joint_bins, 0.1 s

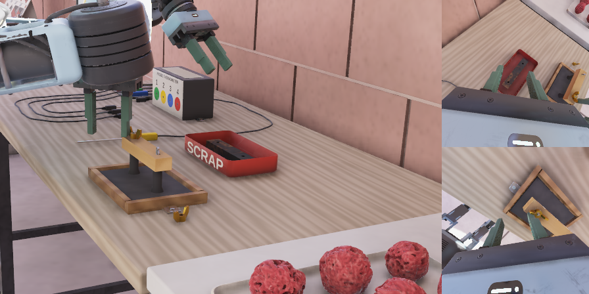R joints 133 13 -87 108 -78 91 25, 396 11 95, 1 0 -100, 95 -33 1, 51. L joints 108 45 -53 104 -101 75 10, 609 162 184, 51 -49 -71, -69 -72 0, 50. Torso joints 351. Base. Camera 387 -1215 415, 16 95 -28, 99 -16 4

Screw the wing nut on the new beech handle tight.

128 126 128 122 127 128 125 117 128 128 128 128 128 128 128 117 128 128 128 128
